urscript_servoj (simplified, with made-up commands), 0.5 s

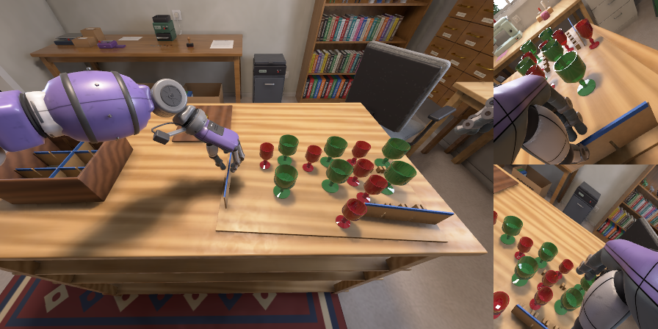R joints 90 112 -33 137 -81 71 -145, 345 -340 290, 0 0 -100, 100 0 0, 96, tips 15 -12 123, 21 106 124, 4 106 125, -13 107 122. L joints 116 39 -100 90 122 -52 -57, 511 53 79, -1 -6 -100, 5 100 -6, 12, tips 15 -33 125, 24 -61 126, 7 -60 126, -10 -40 65. Torso joints 399. Base. Head 0 48. Camera 176 0 457, 67 0 -74, 0 -100 0
right: servoj([1.5648, 1.9582, -0.5690, 2.3903, -1.4079, 1.2343, -2.5353])
right: rq_move(0)
right: set_thumb([0.015, -0.012, 0.123])
right: set_index([0.021, 0.106, 0.124])
right: set_middle([0.004, 0.106, 0.125])
right: set_ring([-0.013, 0.107, 0.122])
left: servoj([2.0253, 0.6883, -1.7371, 1.5653, 2.1273, -0.9019, -0.9951])
left: rq_move(223)
left: set_thumb([0.015, -0.033, 0.125])
left: set_index([0.024, -0.061, 0.126])
left: set_middle([0.007, -0.060, 0.126])
left: set_ring([-0.010, -0.040, 0.065])
set_torso([0.399])
set_base([0.000, 0.000, 0.0000])
set_head([0.0005, 0.8367])

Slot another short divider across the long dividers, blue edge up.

left: servoj([1.9950, 0.6823, -1.7366, 1.5538, 2.1131, -0.8863, -1.0095])
left: rq_move(221)
left: set_ring([-0.010, -0.040, 0.066])
set_base([0.000, 0.000, 0.0001])
